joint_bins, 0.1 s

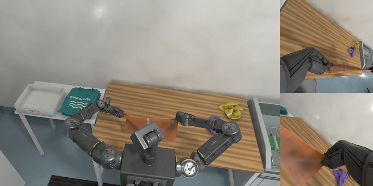R joints 126 51 -137 124 47 -46 91, 524 -200 328, 14 9 -99, 99 7 14, 0, tips 13 31 105, 19 42 106, 2 37 105, -10 38 102, -23 73 92. L joints 91 63 -107 89 144 -47 45, 534 186 325, -26 -93 -24, -71 2 70, 0, tips 10 -35 104, 19 -41 105, 4 -43 106, -11 -38 102, -24 -40 92. Torso joints 850. Base. Camera -517 -1 1651, 69 5 -72, 11 -99 3

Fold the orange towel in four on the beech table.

128 128 128 128 128 128 128 0 128 128 128 128 128 128 128 128 128 128 128 128 128 128 128 128 128 128 128 128 128 128 0 128 128 128 128 128 128 128 128 128 128 128 128 128 128 128 128 128 128 128
